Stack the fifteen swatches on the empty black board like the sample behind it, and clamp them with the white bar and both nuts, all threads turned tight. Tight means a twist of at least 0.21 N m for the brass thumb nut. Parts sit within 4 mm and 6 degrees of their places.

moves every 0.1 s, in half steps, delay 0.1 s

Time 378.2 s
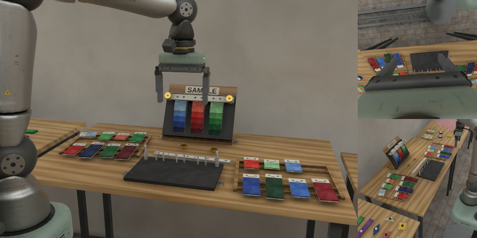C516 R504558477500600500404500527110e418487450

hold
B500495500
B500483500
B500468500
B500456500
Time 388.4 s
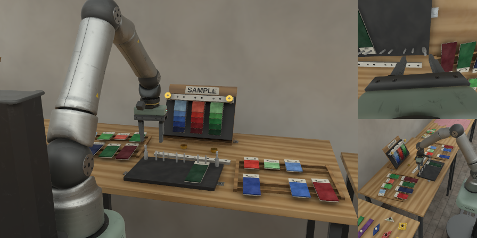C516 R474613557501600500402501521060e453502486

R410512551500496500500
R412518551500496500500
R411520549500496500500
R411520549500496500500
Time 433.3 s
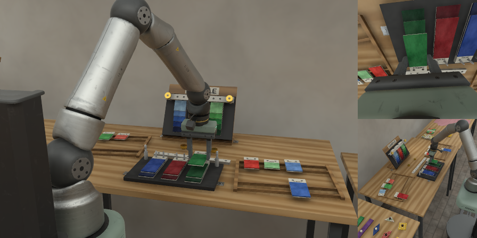C516 R518620534502600510403500526051e473502476

R500532500
R500532502
R500516502
R500506502
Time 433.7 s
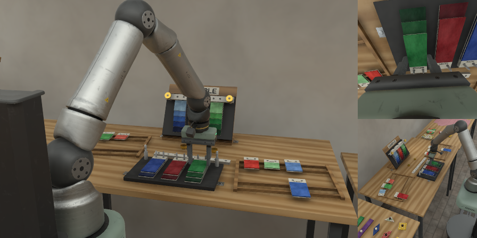C516 R518626534502600509403500526051e475505478

hold
hold
R500502502502500500510
R500502502502500500509
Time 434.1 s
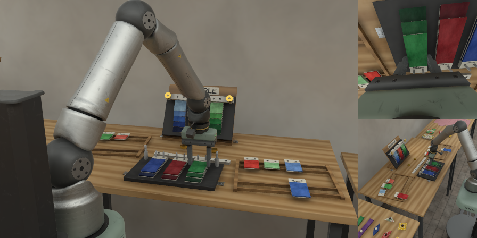C516 R518627534502600509403500526051e475505479

hold
hold
hold
R500488500
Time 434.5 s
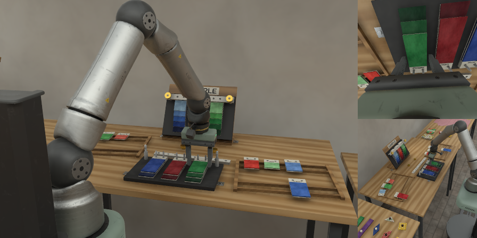C516 R518627534502600510403500526060e476505479

R500468498
R524464487
R559474472498498500500
R583486461
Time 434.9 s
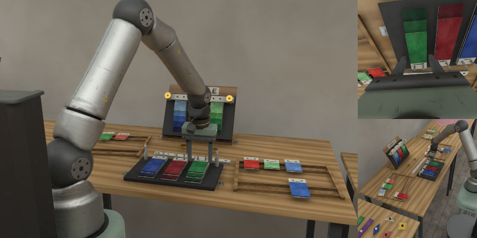C516 R520622533502599510403500526060e475503476

R589494457498498500500
R593498455496498500500
R593502455496496502500
R593504457496496502500
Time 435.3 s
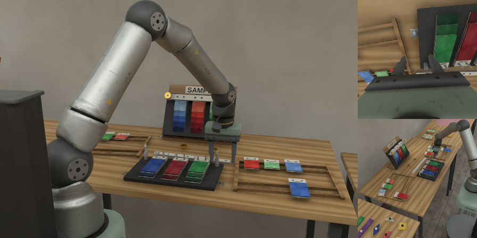C516 R540620524502600507403500524060e484506473

R593504457496498500500
R591506457496498500500
R591508455496496500500
R591512455496496500500
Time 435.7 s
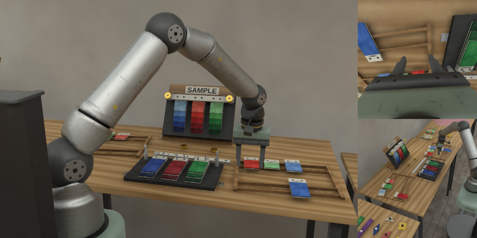C516 R561620514500600505402499522060e495514471

R591512457496498500500
R589512457496498500500
R587512459
R571510466498498498500
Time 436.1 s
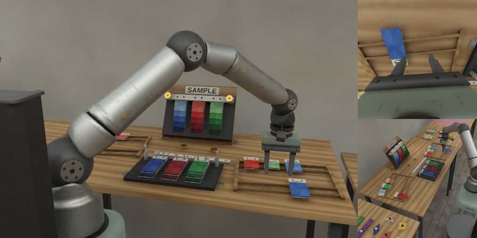C516 R581623505499600501402499519060e508525469

R549508474
R528504487
R514502494500500500500
hold
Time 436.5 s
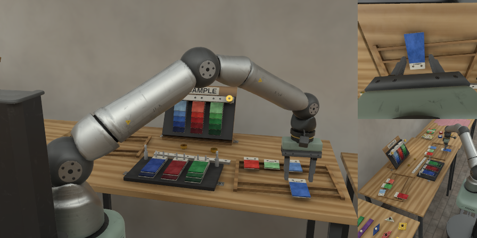C516 R593625499500600500402500519060e515533467

hold
R498502502
R500516502
R500528500
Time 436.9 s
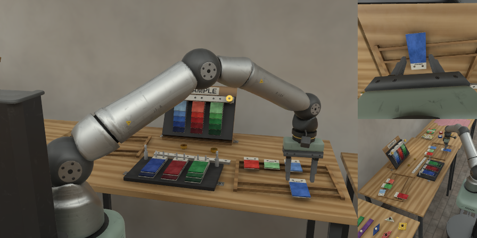C516 R593625499500600500402500519060e515534467

R500528500
R500520500
R500512500
hold
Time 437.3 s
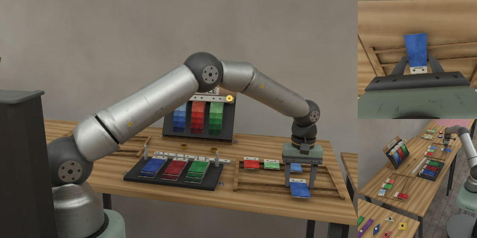C516 R593630499500600500402500519060e516536468

hold
R500500500498500500486
hold
hold
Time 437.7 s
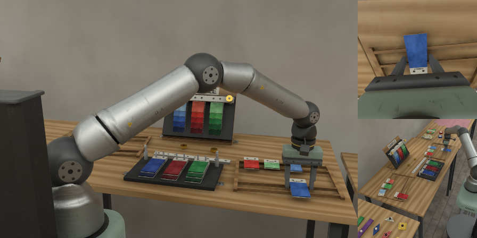C516 R593631499500600500402500519051e516537468

hold
R500488500
R500468500
R478458509
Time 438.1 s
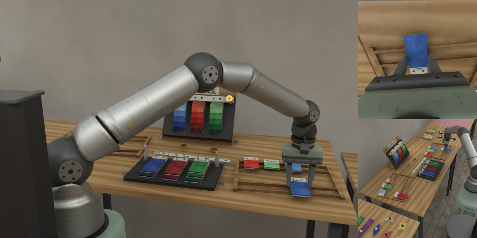C516 R593629499500600500402500519051e516536468

R443468524
R417476535
R409478537500502500500
R409478537
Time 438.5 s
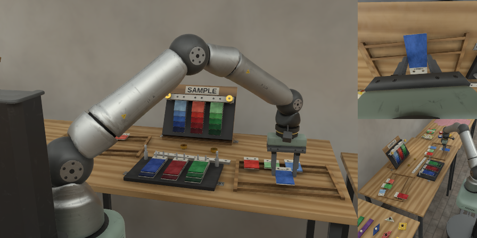C516 R580622504500600500402500519051e508525469

R407480537
R407480537500502502500
R407478537
R409480539500502500500
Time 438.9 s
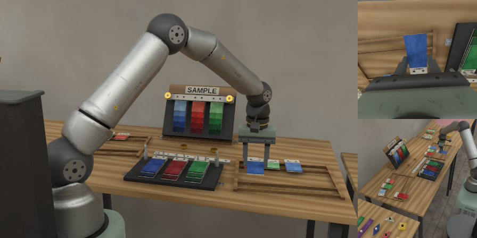C516 R559617512500600500402500520051e495513471

R407482539500504500500
R407484537
R407490537
R407496539500502502500
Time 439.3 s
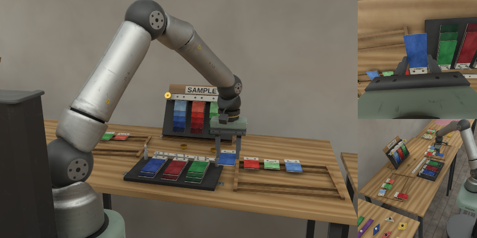C516 R538614521501600500402501522051e482505472

R407502539
R407506539500502500500
R405510539500502500500
R405512539500502500500
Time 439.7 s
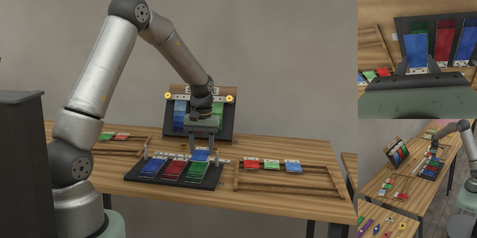C516 R517615529500600500403500524051e472501474

R407510539500502500500
R407510537500502502500
R407510537500502502500
R415510535
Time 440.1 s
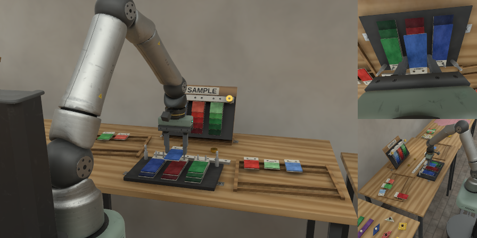C516 R496617537500600500403500525051e463499477

R427508530
R449506522
R470504513
R486502506
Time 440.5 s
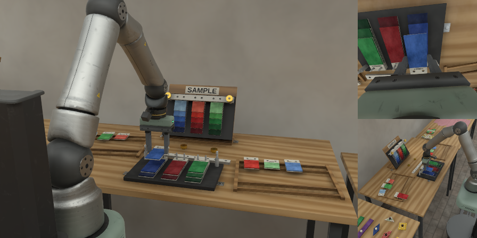C516 R482619543500600500403500526051e457499480

R494500502
hold
hold
hold
R500506500500502500500
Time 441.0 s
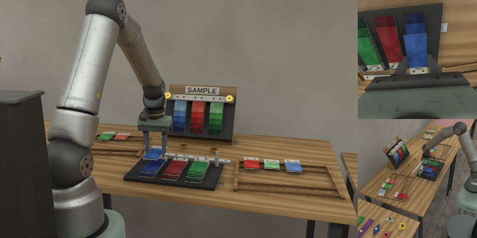C516 R481619543500600500403500526051e457500480

R500512500
R500516500
R502516500500500498500
R502526500
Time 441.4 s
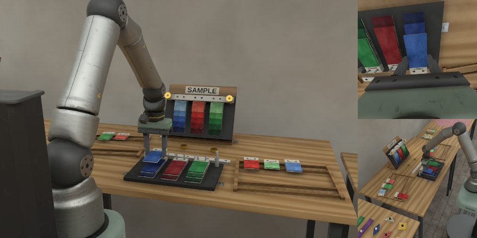C516 R481621543500600500404500527051e457500482

R500532500
R500524500
R500512500
hold
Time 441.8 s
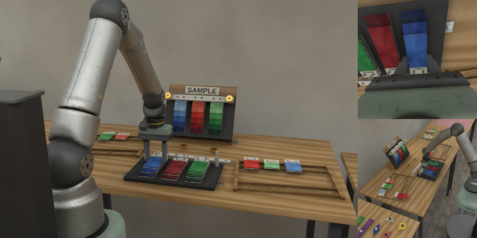C516 R481627543501600500404501527051e458503485

hold
R500502500500500500510
R500502500500500500509
hold
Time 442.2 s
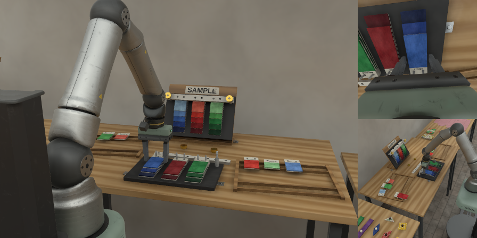C516 R481627543500600500404500527061e458503485

hold
R500488500
R500468500
R482454509
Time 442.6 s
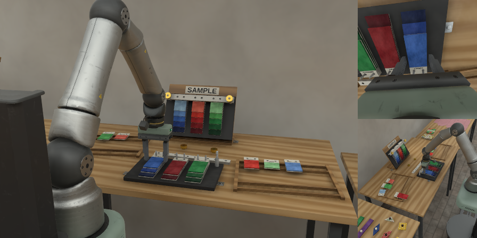C516 R481625543500600500404500527060e458502485

R453448525
R429454538500498500500
R415466545500496500500
R409482549500496500500
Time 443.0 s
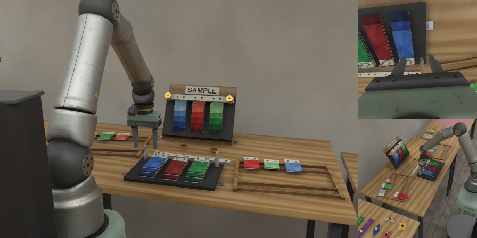C516 R469615549500600500403500526060e453499481

R407494549500496500500
R407500547
R405504547500496500500
R405508549
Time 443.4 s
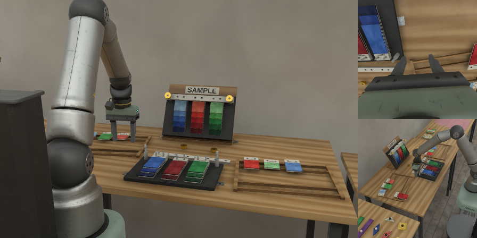C516 R448613560501600500403501523060e445501486

R407512549500496502500
R409516549500496502500
R409522547500496500500
R409524547502496500500
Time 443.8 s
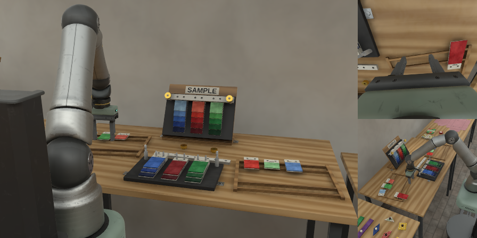C516 R427616570500600499402500520060e437507494

R409524547502496500500
R411524547500496500500
R413526547
R425522538
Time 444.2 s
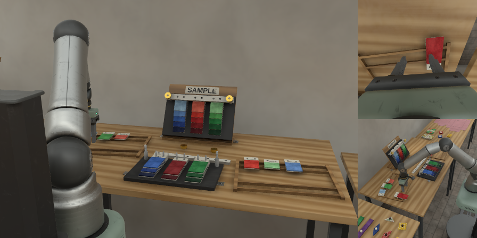C516 R407622581501600499401501517060e427517504

R447514528502498500500
R471508517
R488504508
R496500502
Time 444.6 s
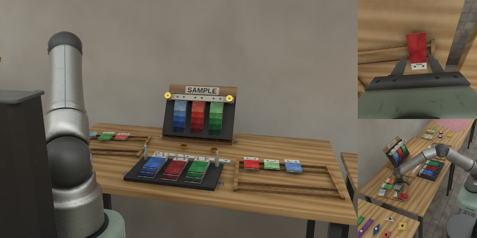C516 R397625586501600500401501516060e421525509

hold
hold
hold
R500516500500500502500
R500530498
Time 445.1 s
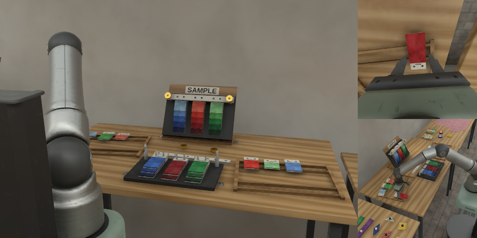C516 R397625586501600500401501516060e420525509

R500530498
R500520500
R500510500
R500504500
